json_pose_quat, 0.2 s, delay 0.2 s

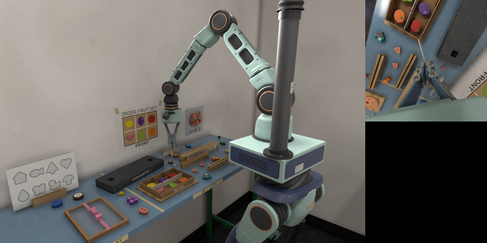R 462 165 911, 0 0 -100, 59 81 0, 1. Base. Camera -496 819 1333, 77 -58 -25, -60 -80 -1
{"arm": {"position": [0.462, 0.165, 0.911], "rotation": [0.002, 0.312, 0.950, 0.000], "gripper": 0.001}, "base": [0.000, 0.000, 0.000]}

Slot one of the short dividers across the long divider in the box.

{"arm": {"position": [0.372, 0.241, 0.897], "rotation": [-0.001, 0.017, 1.000, 0.003], "gripper": 0.000}}
